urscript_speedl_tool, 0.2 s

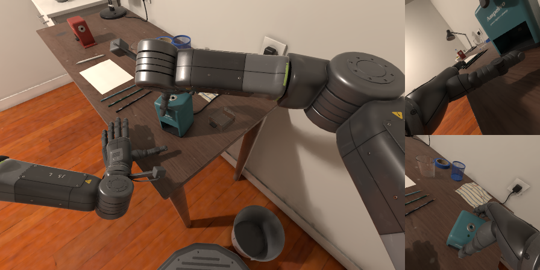R -84 361 392, -23 97 12, 47 0 88, 96, tips 15 -11 123, 21 104 125, 4 105 125, -13 106 122, -28 104 103. L -235 505 308, -13 86 49, 29 51 -81, 96, tips 123 -19 41, 27 -143 97, 5 -153 102, -18 -144 98, -39 -123 85. Camera 1239, -1 81 59, 100 1 0

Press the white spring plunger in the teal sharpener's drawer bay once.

speedl(in_tool([0.000, 0.000, 0.000, 0.00, 0.00, 0.00]), a=5) # right
rq_move(44) # right
set_thumb([0.000, 0.030, 0.002]) # right
set_index([0.000, -0.037, 0.002]) # right
set_middle([0.000, -0.035, 0.000]) # right
set_ring([0.000, -0.036, 0.000]) # right
set_little([0.000, -0.025, 0.010]) # right
speedl(in_tool([-0.008, -0.003, 0.014, -0.15, -0.18, -0.30]), a=5) # left
rq_move(0) # left
set_thumb([0.000, 0.000, 0.000]) # left
set_index([0.000, 0.000, 0.000]) # left
set_middle([0.000, 0.000, 0.000]) # left
set_ring([0.000, -0.008, -0.009]) # left
set_little([0.000, 0.000, 0.000]) # left
